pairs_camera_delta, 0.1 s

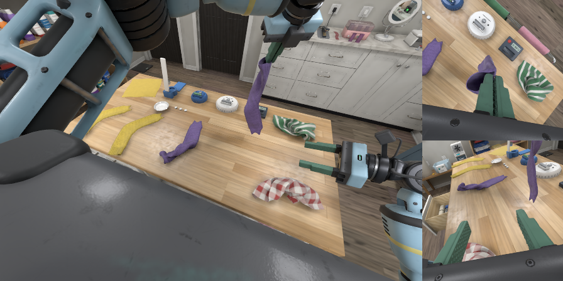R 280 40 434, -80 -18 58, 54 -65 53, 68. L 173 -240 428, -4 22 97, 99 -9 6, 2. Base. Head 22 52. Camera 1383, 0 -62 -79

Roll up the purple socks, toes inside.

L: position x=+0 y=+0 z=+0 grip=-1 | base forward=+0 left=+0 turn_left=+0.0
